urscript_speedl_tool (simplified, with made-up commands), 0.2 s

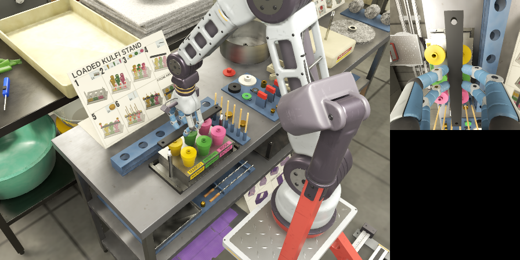R -27 821 849, 0 100 -1, -70 0 71, 23, tips 19 -19 146, 18 20 146, -18 20 146, -18 -19 146. Camera 992, 0 70 71, 100 0 0

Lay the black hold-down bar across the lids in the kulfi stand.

speedl(in_tool([-0.033, -0.056, 0.019, 0.00, 0.00, 0.00]), a=5)
rq_move(239)
set_thumb([0.000, 0.000, 0.000])
set_index([0.000, 0.000, 0.000])
set_middle([0.000, 0.000, 0.000])
set_ring([0.000, 0.000, 0.000])
